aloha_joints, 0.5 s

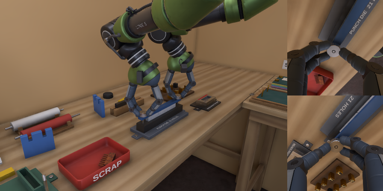R joints -20 26 48 -18 -109 -27, 521 -98 78, 1 0 -100, 69 72 1, 15, tips 0 -16 144, 12 16 146, -12 15 146. L joints -12 25 49 23 -107 36, 520 88 78, 0 0 -100, -91 -41 0, 14, tips 0 15 144, 12 -17 146, -12 -16 146. Torso joints 815. Base. Camera 121 535 368, 62 -69 -37, -75 -67 0
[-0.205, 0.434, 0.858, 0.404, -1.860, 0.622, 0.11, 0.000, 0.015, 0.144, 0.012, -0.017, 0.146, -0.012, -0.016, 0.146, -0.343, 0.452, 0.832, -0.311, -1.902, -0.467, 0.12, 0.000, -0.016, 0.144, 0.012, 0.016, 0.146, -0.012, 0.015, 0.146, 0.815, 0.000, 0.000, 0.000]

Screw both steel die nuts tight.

[-0.300, 0.504, 0.748, -0.022, -1.947, -0.036, 0.00, 0.000, -0.012, 0.128, 0.012, 0.008, 0.134, -0.012, 0.008, 0.135, -0.247, 0.487, 0.775, 0.130, -1.943, 0.196, 0.00, 0.000, 0.012, 0.128, 0.012, -0.008, 0.134, -0.012, -0.006, 0.135, 0.815, 0.000, 0.000, 0.000]
